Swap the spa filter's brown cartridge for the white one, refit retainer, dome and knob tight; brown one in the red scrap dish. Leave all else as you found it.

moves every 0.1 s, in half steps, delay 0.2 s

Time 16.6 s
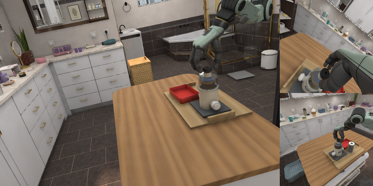C523 R564567451500600500400500504048t520522648i531590650m508590650r487548580e651528515

R500500497501580499500t500506500i500494500m500493499
R500500497501578499500t500509500i500491500m500490500
R500498500501550499500t500511500i500490500m500490500
Rt500503500i500499500m500499500
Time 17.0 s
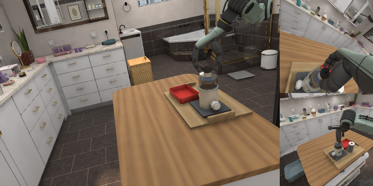C523 R564567451500600499419500558040t520526649i531586650m508585649r487548580e643524502

Rt501507498i499498499m500497498r500501497
Rt501513496i499496498m500495497r500500496
Rt501514496m500494497
Rt500515497i499493499m500492498r500500497
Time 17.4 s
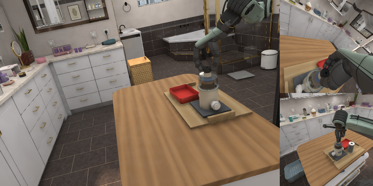C523 R564567451500600500428500570032t520531648i531581650m508582649r487549578e642523500

Rt500511498i499495499m500494499r500500497
R500498500500496500500t499508499i499496500m500495500r500500497
R500500500500476500500m500496499r500500497
R500500500500444500500t499508498r500501497
